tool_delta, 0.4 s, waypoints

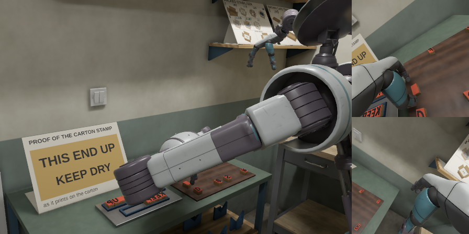R 443 132 1559, 0 100 0, -66 0 75, 119, tips 21 -14 152, 30 130 154, 6 130 155. L 74 626 1253, 0 100 0, 72 0 -69, 30, tips 21 -23 153, 22 -93 155, 8 -55 93. Base. Camera 1500, 1 26 96, 100 -4 0

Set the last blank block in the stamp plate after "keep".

R500500500500500500500 L507500519500500497492t500494500i500505500m500501499 B500500501
